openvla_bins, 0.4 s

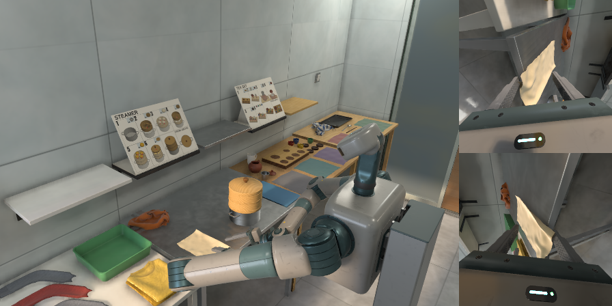R 13 452 1692, -84 31 45, 37 93 6, 90. L -48 483 1624, -44 12 89, -37 -93 -6, 90. Base. Camera 1126, 1 -92 -40

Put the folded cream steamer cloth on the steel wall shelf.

128 125 127 128 128 128 180 128 125 126 128 128 128 180 128 128 128
